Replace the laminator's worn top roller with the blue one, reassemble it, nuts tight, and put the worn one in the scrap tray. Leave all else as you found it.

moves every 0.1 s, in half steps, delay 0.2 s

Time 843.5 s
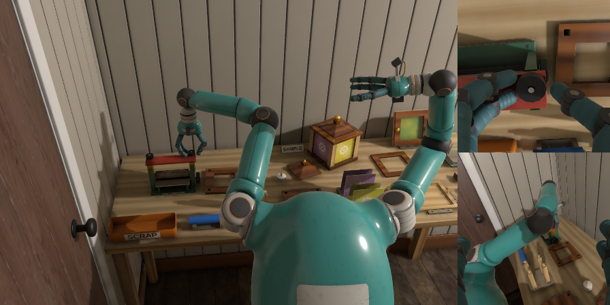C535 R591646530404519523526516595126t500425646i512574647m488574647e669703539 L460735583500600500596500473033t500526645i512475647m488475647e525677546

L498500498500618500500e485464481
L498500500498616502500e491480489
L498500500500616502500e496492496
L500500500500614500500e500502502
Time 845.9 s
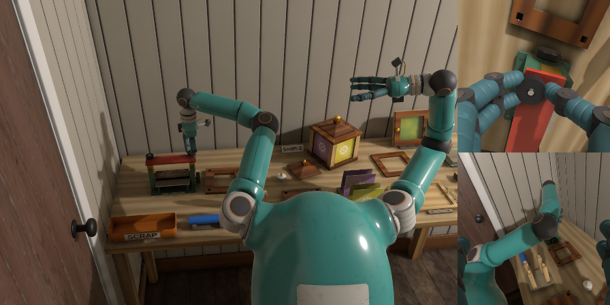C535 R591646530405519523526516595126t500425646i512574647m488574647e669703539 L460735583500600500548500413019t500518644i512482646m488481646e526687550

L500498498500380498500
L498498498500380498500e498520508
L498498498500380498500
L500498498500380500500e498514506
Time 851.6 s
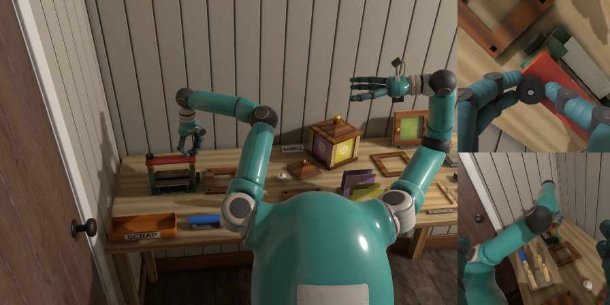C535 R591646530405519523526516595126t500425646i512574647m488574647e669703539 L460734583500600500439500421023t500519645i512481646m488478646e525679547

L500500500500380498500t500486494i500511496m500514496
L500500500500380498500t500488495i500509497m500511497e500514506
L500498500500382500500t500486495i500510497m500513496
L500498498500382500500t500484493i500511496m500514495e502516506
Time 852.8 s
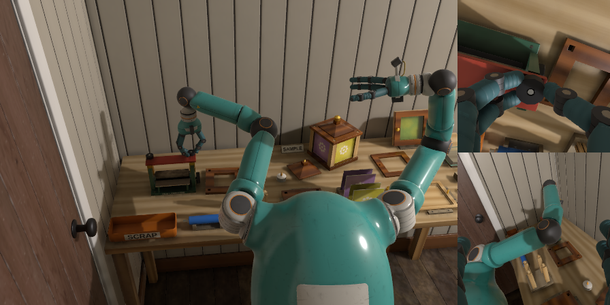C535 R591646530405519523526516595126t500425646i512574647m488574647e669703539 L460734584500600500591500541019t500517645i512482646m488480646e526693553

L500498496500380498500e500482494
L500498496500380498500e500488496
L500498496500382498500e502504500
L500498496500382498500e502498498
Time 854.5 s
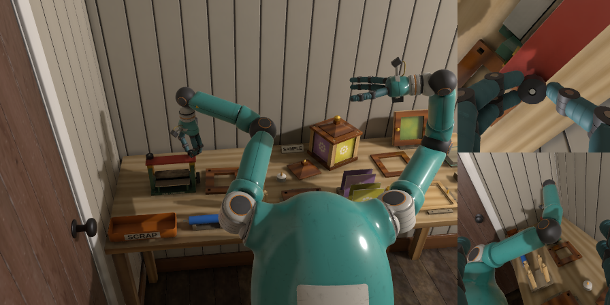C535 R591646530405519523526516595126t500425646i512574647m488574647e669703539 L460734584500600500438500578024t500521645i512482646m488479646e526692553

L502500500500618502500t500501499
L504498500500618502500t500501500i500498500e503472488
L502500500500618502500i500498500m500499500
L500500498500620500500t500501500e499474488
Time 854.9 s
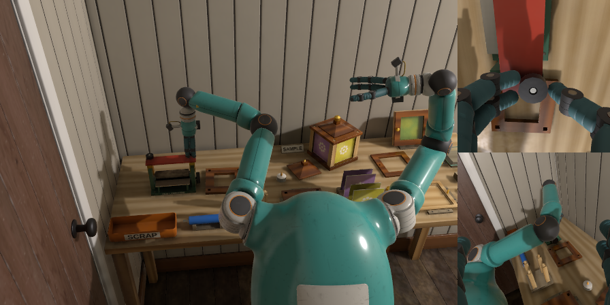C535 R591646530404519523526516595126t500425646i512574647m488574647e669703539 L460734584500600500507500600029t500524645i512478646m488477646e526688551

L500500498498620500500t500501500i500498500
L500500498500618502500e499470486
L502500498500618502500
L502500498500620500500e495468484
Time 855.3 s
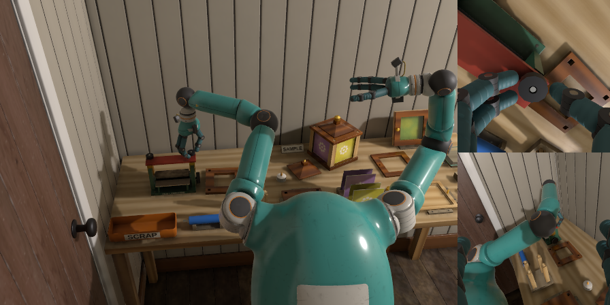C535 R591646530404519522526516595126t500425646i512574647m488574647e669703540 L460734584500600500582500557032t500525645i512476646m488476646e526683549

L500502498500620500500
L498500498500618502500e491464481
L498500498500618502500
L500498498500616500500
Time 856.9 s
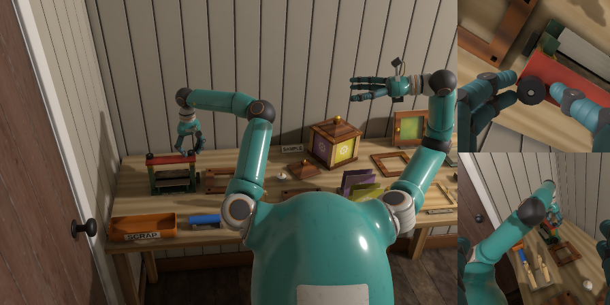C535 R591646530405519522526516595126t500425646i512574647m488574647e669703539 L460734583500600500415500447032t500525645i512475646m488476646e523671543

L500500500500494500500i500509500e507518510
L500502500498480500500t500496500i500504500e509532519
L500500500500460500500t500496500i500504500m500499500e513544523
L500500500500428500500t500496501i500503501
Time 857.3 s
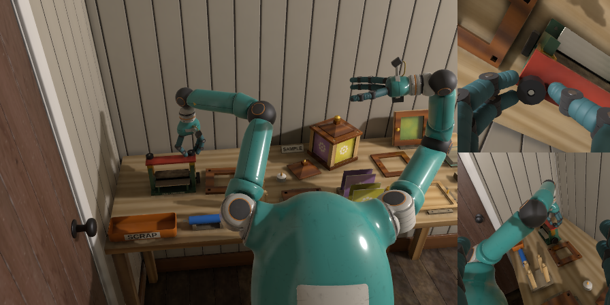C535 R591646530405519523526516595126t500425646i512574647m488574647e669703539 L460734583500600500417500445025t500522645i512481646m488478647e524675545

L500500498500398500500t500496501
L500498500500384500500t500495498i500504499m500507498
L500500500500382498500t500488494i500510495m500513496e503528512
L500500500500382498500t500484492i500514494m500516495e500512506
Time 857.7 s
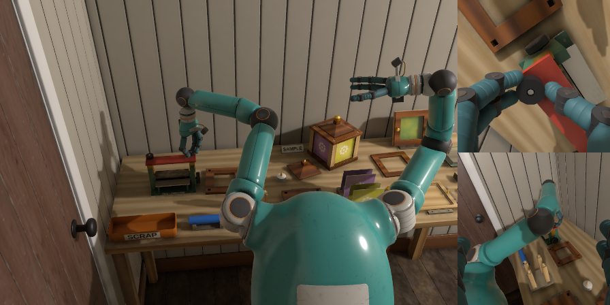C535 R591646530405519523526516595126t500425646i512574647m488574647e669703539 L460734583500600500463500407022t500518646i512482647m488477647e526684549

L500498498500380500500e502510504
L500498498500380500500t500483493i500515495m500515496
L498498498500380500500e500520508
L498498498500380498500
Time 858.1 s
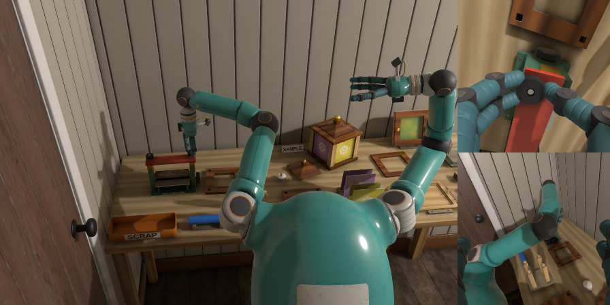C535 R591646530405519523526516595126t500425646i512574647m488574647e669703539 L461734583500600500548500412019t500517645i512483646m488480646e527688551

L498498498500380498500i500515494
L498498498500380500500e498518508
L498496496500380500500e498508504
L498496496500380498500e498492498
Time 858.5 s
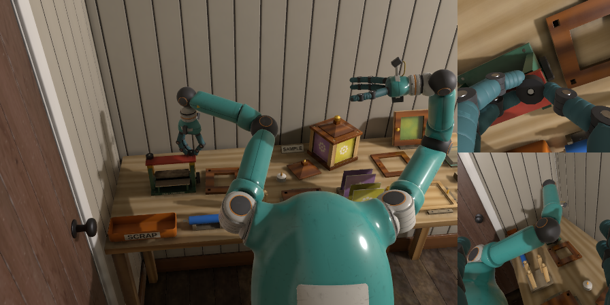C535 R591646530405519522526516595126t500425646i512574647m488574647e669703539 L461734584500600500598500482019t500517645i512483646m488480646e526693553

L500496496500380498500
L500496496500380498500e496500502
L500496496500380498500e498492498
L500496494500380498500e498486496
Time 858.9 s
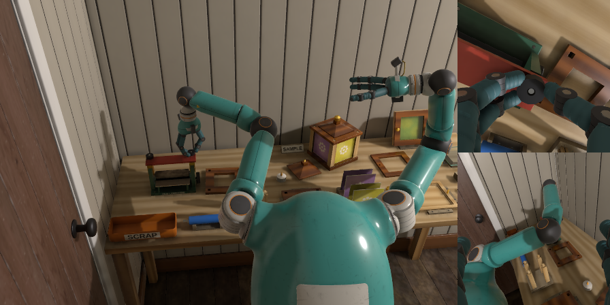C535 R590646530405519522526516595126t500425646i512574647m488574647e669703539 L460734584499600500576500565019t500518645i512483646m488481646e526693553

L500496496500382498500e500496498
L502496496500382498500e500500500
L500498496500380498500e502492496
L500496496500380498500
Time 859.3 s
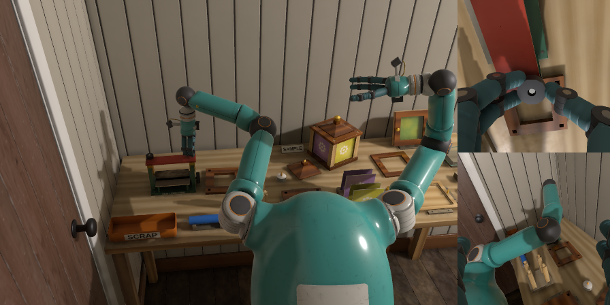C535 R590646530404519522526516595126t500425646i512574647m488574647e669703539 L460734584500600500508500600019t500518645i512484646m488481647e525692553

L500494498500388498500e498510504
L502494498500430500500
L502494498
L502496500t500484493i500511496m500511496
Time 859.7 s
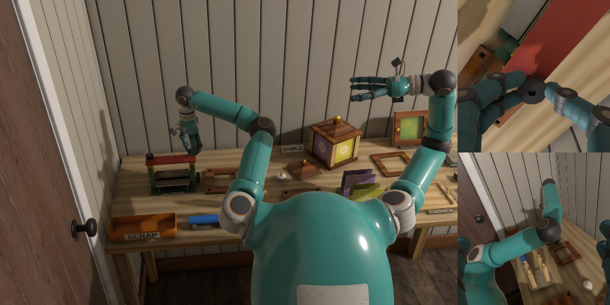C535 R591646530405519523526516595126t500425646i512574647m488574647e669703539 L459733584500600500425500566018t500518645i512484646m488481647e525693553

Lt500482492i500512495m500512496
Li500513495m500513495
hold
L500496500t500483493i500512496m500512496
L500480498500514500500t500486494i500510497m500510497
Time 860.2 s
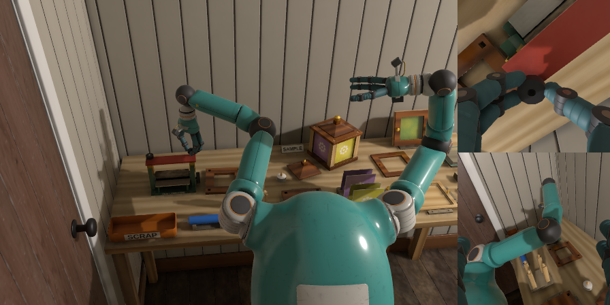C535 R591646530405519523526516595126t500425646i512574647m488574647e669703539 L459732584500600500422500562019t500518645i512484646m488481647e525693553

L502464494500530500500t500489496i500508498m500507498
L509464474500548500500t500492497i500505498m500505498
L519474451500562500500t500493497e529470478
L530490422500576500500e554468465
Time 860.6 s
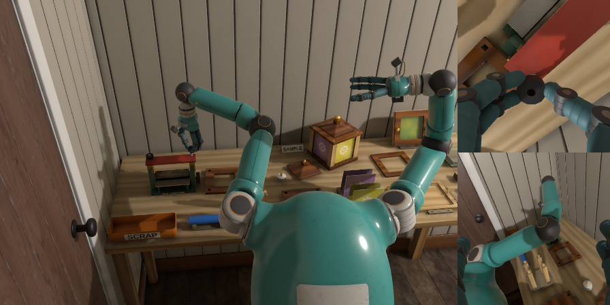C535 R591646530405519523526516595126t500425646i512574647m488574647e669703539 L460727583500600500433500574019t500518645i512483647m488480647e525689552

L538510400498590502500e568474458
L540542398498600502500t500492497i500506498e571484456
L535570408498606500500t500491497i500507498m500507499e562494461
L528596423498604500500m500507498e548506473
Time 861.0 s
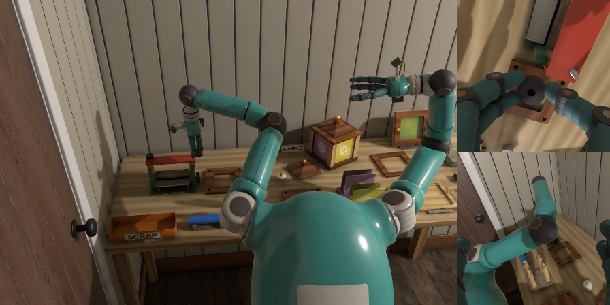C535 R591646530404519522526516595126t500425646i512574647m488574647e669703539 L466726568500600501477499597020t500518645i512483646m488480647e535684546

L523608439498600502500e537524486
L521608451498594502500e528552504
L516598459500586502500e520554509
L510578470500568500500e510536509
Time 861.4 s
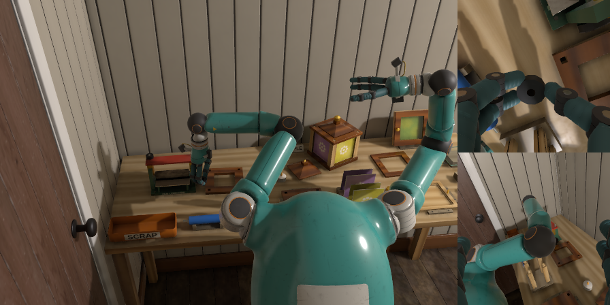C535 R591646530404519522526516595126t500425646i512574647m488574647e669703539 L473748549500600500558500581020t500518645i512483646m488480647e547689540

L505558484500548500500e502524508
L502540494500528500500t500493498i500506498m500505499e500516506
L500524498t500494498i500505498m500504499
L500510500500502500500
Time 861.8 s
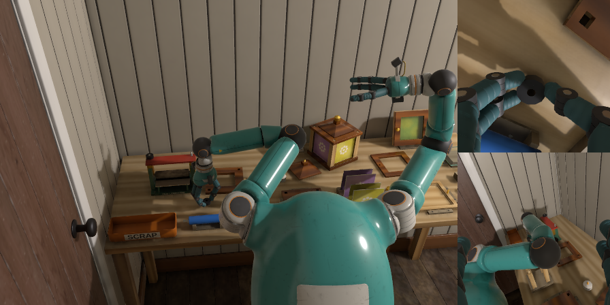C535 R591646530405519523526516595126t500425646i512574647m488574647e669703539 L475764544500600500588500548020t500518645i512483646m488480647e548695542

hold
Lt500493498m500505499
Lt500492497i500506498
Lt500493498i500505499
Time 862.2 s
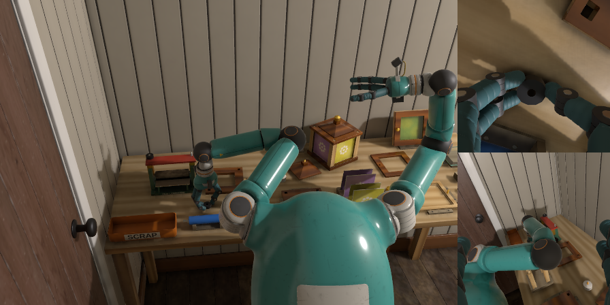C535 R591646530405519523526516595126t500425646i512574647m488574647e669703539 L475765543500600500589500545020t500519645i512483646m488480647e548696542

Lt500498500i500502500m500502500
L500500502t500501500i500499500m500499500
Lt500502500i500498500m500498500
L500496500500502500500t500503500i500496500m500496500
L500480500500520500500t500504500i500495500m500495500
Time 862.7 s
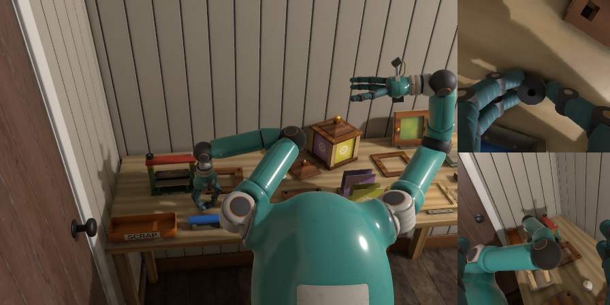C535 R591646530405519523526516595126t500425646i512574647m488574647e669703539 L475765543500600500589500545023t500520645i512482646m488479647e548696542

L500460500500540500500t500512500i500486500m500488500
L500438500500564500500t500519500i500480500m500482500
L498420500500586500500t500521500i500479500m500482500e499466486
L494408504500602502500t500514500e494486496
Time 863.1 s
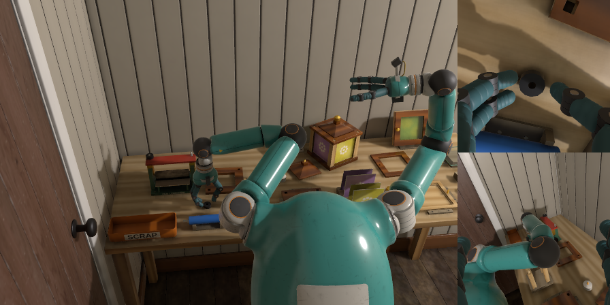C535 R591646530405519523526516595126t500425646i512574647m488574647e669703539 L475759543500600500597500526040t500528646i512473647m488471647e549693541

L485406509500610502500e488486503
L471416520500610500500e467470510
L452428529498610500500e449462517
L436440541498612502500e433458520
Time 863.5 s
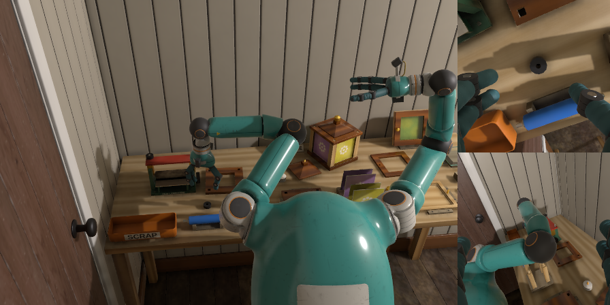C535 R591646530404519522526516595126t500425646i512574647m488574647e669703539 L471738546500600500582500443073t500545646i512456646m488456647e545685540

L425450548500614500500e423464524
L419464554500614500500e415468523
L415478555500612502500e413472519
L413486557502612502500e411484519
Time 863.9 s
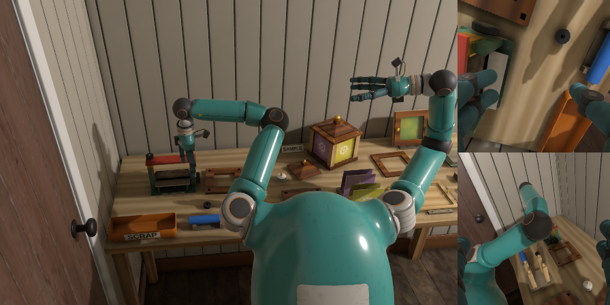C535 R591646530404519523526516595126t500425646i512574647m488574647e669703539 L458727554500600499522499402073t500546646i512456646m488456647e534678543

L413494559502614500500
L411496559500614500500
L413496559502612502500
L419496554502604502500
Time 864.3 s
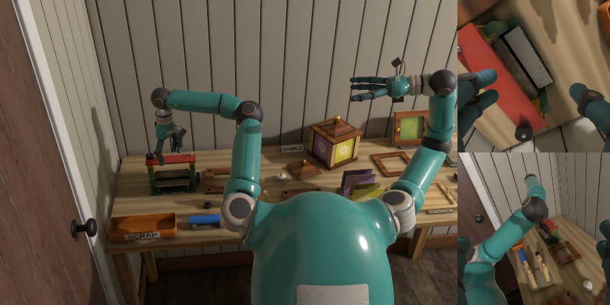C535 R591646530405519523526516595126t500425646i512574647m488574647e669703539 L437724568501600499433500426073t500546646i512456646m488456647e507673547

L429496546502590502500e410494489
L448498535502566500500e430500490
L469498524502544500500e456502494
L485500513502522502500
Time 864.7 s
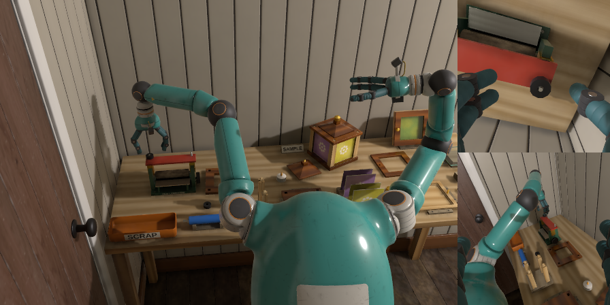C535 R590646530405519523526516595126t500425646i512574647m488574647e669703539 L421724578500600499402500482073t500546646i512456646m488456647e488672546

hold
hold
hold
L500514502500512500500t500496500i500504500m500504500
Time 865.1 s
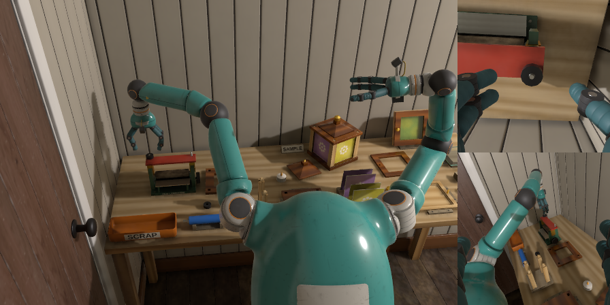C535 R591646530404519523526516595126t500425646i512574647m488574647e669703539 L420724580500600500400500492073t500546646i512456646m488456647e485672545

L500528504500524500500t500488500i500512500m500512500
L500540504500524500500i500512500
L500544502500516500500t500488500i500512500m500512500
L500538500500508500500t500488500i500512500m500512500
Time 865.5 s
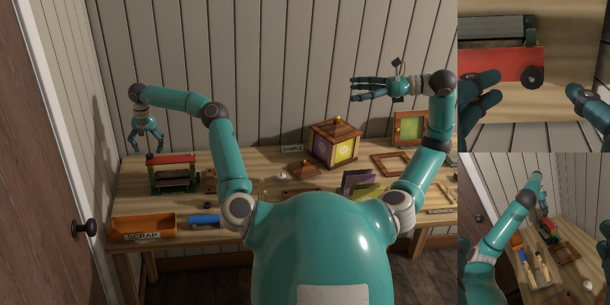C535 R591646530405519523526516595126t500425646i512574647m488574647e669703539 L419728580500600500400500503059t500539646i512462646m488462647e486673546

L500524500t500488500i500512500m500512500
L500510500t500487500i500512500m500513500
L500504500t500497499i500502500m500503499
Lt500488496i500509498m500509497
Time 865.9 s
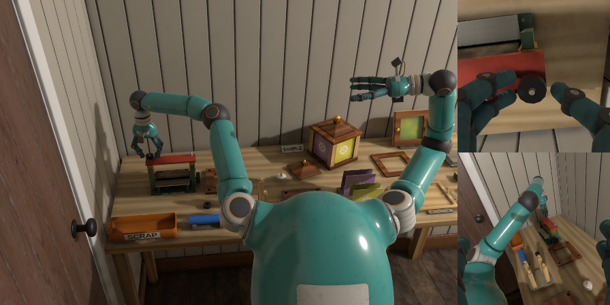C535 R591646530405519523526516595126t500425646i512574647m488574647e669703539 L419735581500600500400500509027t500522646i512478647m488478647e487676548

Lt500480491i500515494m500515494
Lt500483494i500512496m500513496
Lt500484494i500512496m500513496
L500498500t500482493i500513496m500514496
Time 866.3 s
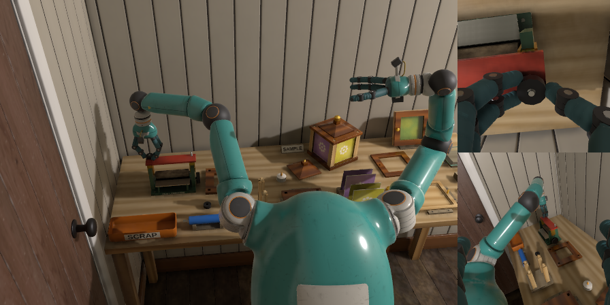C535 R591646530405519523526516595126t500425646i512574647m488574647e669703539 L419735581500600500400500509020t500518645i512481646m488481646e487676548

Lt500482492m500514495
L500498500500492500500t500481492i500514495m500515495
L500498500500476500500t500480491i500515494m500516494e500500500
L500498498500448500500
L500498498500414500500i500516494m500517494
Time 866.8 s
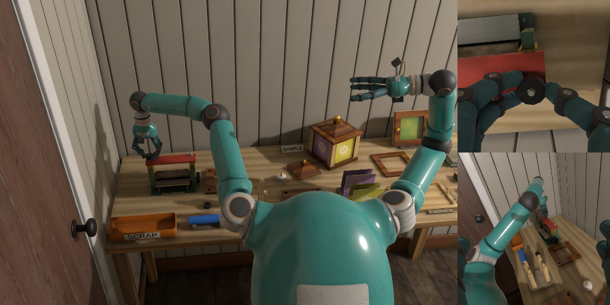C535 R591646530405519523526516595126t500425646i512574647m488574647e669703539 L419735581500600500400500501020t500518645i512481646m488482646e487676548

L500498498500392500500t500480491e505520512
L502498498500386500500
L502498498500384500500t500477489i500518493m500519493
L500498500500384498500t500476488i500519493m500520492e501520510
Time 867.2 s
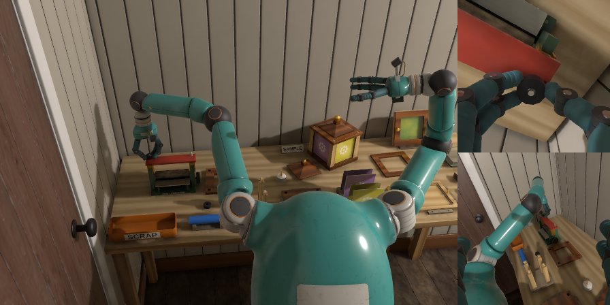C535 R591646530405519522526516595126t500425646i512574647m488574647e669703539 L420735580500600500425500434019t500518645i512482646m488482646e488680550

L500498500500384498500
L500498500500386500500t500475488i500519492e502516508
L500498500500386500500
L500498500500384500500
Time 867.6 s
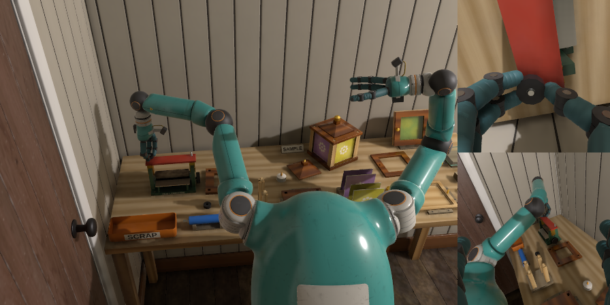C535 R591646530405519523526516595126t500425646i512574647m488574647e669703539 L420735580500600500501500400019t500518645i512482646m488482646e489685553

L500498500500384500500e502516506
L500498500500384500500
L500496500502384500500
L500496500500384498500e496512504
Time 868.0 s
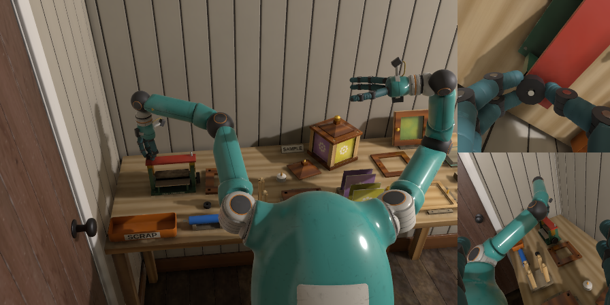C535 R591646530404519522526516595126t500425646i512574647m488574647e669703539 L421735581500600500577500436019t500518645i512482646m488482646e489689555

L498496500500384498500
L498496500500386500500
L498496500500386500500e498510502
L498496500502384500500
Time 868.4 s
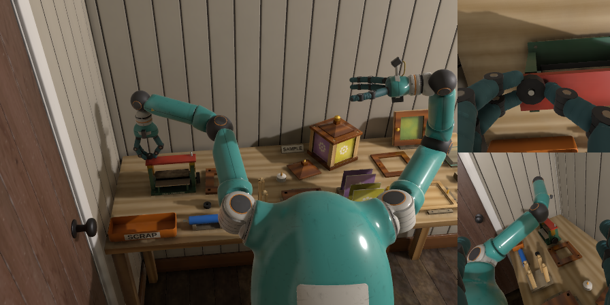C535 R591646530405519523526516595126t500425646i512574647m488574647e669703539 L421735581500600500599500516019t500518645i512482646m488482646e489693556

L498496498502384500500e498506502
L498496498500384500500e498492498
L498496498500384498500e496488496
L498496498500384498500
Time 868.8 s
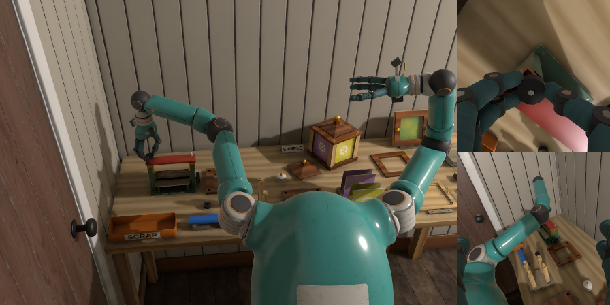C535 R590646530405519522526516595126t500425646i512574647m488574647e669703539 L420735581500600500552500585019t500518645i512482646m488482646e488693556

L498496498500384500500e496506502
L498496498500384500500e500496498
L500496498502384500500e504488496
L500496498502386500500
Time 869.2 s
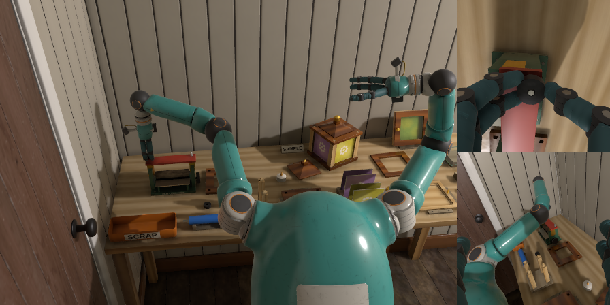C535 R590646530405519523526516595126t500425646i512574647m488574647e669703539 L420735581500600500479500598019t500518645i512482646m488482646e488694556

L500496498500410500500
L500496498500456500500
hold
hold
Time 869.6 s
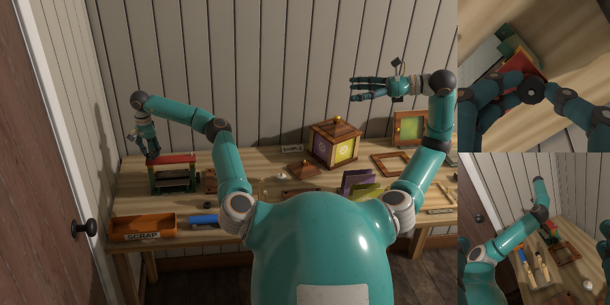C535 R590646530405519522526516595126t500425646i512574647m488574647e669703539 L419735581500600500419500559019t500518645i512482646m488482646e488694556

L502498500500502500500t500481492i500514495m500515494
L502498500500506500500t500493498i500505499m500505499e500490498
L502496500500520500500t500501500i500499500m500499500
L500498500500538500500t500502500i500498500m500498500
L502500500500572500500t500503499i500497499m500497499
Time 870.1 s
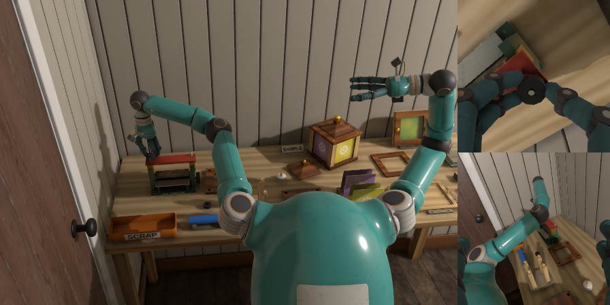C535 R591646530405519523526516595126t500425646i512574647m488574647e669703539 L419735581500600500421500562021t500519645i512481646m488481646e488693556

L502500500500602500500t500503500i500497500m500496500e500486496
L502500500500616502500t500502500i500498500
L502498500500618502500t500501500e504486496
L502500500498618502500t500502500i500499500e504482494
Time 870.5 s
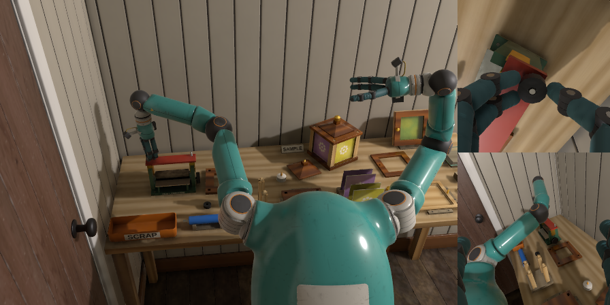C535 R591646530405519523526516595126t500425646i512574647m488574647e669703539 L420734581500600500470500595028t500522645i512478646m488478646e488691555

L502500500500620500500m500499500
L502500498500620500500t500502500i500498500
L500500498500618500500m500499500e500482492
L502500500500618502500
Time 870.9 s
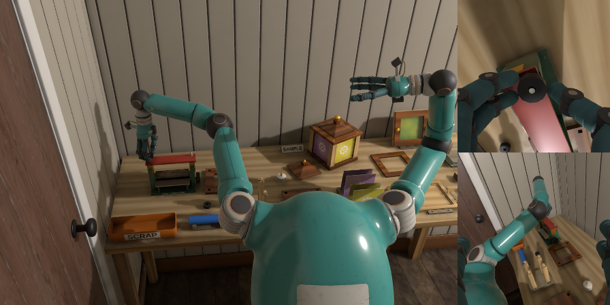C535 R591646530404519523526516595126t500425646i512574647m488574647e669703539 L420734581500600500555500583031t500524645i512477646m488476646e489688554

L500500498500620502500e503478490
L500500498500620500500
L500500498500618500500e497474488
L500500498500618502500
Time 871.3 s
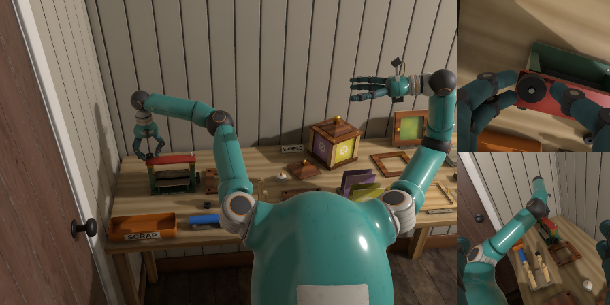C535 R591646530404519522526516595126t500425646i512574647m488574647e669703539 L420734581500600500600500510032t500525645i512475646m488476646e489684552

L500500498500620502500e497476488
L498502498498620502500
L498500500500618500500e491474483
L498500500500618500500
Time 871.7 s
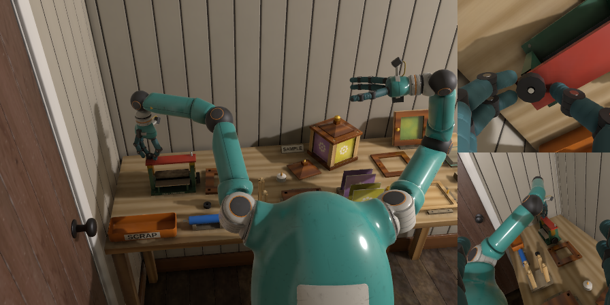C535 R591646530404519523526516595126t500425646i512574647m488574647e669703539 L420735580500600500578500437033t500525645i512475646m488476646e489680550

L498500500500620502500e491474483
L498500500500620502500
L498500500500618500500
L498500500500616500500
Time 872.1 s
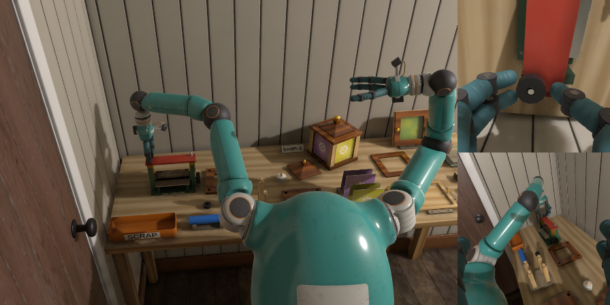C535 R591646530405519523526516595126t500425646i512574647m488574647e669703539 L420735580500600500489500401033t500525645i512475646m488476646e486673546

L498500502500610502500e498500500
L498500500500570502500
L500500500498526500500
hold
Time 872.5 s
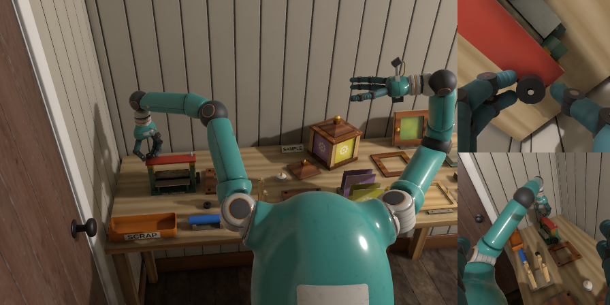C535 R591646530404519522526516595126t500425646i512574647m488574647e669703539 L419735580500600500420500440033t500525645i512475646m488476646e485672545

L500500500500500500500
Lt500498500i500502500m500503500
L500500500500498500500t500496500i500504500m500505500e504508506
L500500500500494500500e507514510
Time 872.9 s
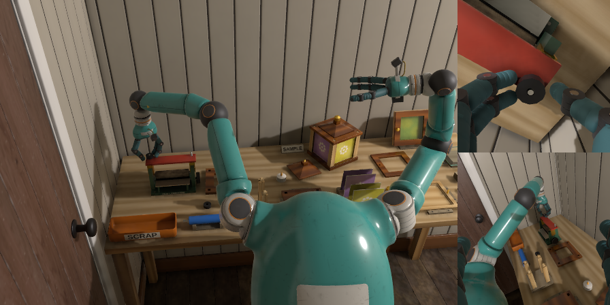C535 R591646530405519522526516595126t500425646i512574647m488574647e669703539 L419734580500600500417500444032t500525645i512475646m488476646e485672545

L500500500500482500500t500496500i500504500m500499500e509520515
L500500500500464500500t500496500i500504500m500499500
L502500500500432500500i500504501
L502500498500400500500t500498499i500502499m500504499e507518512
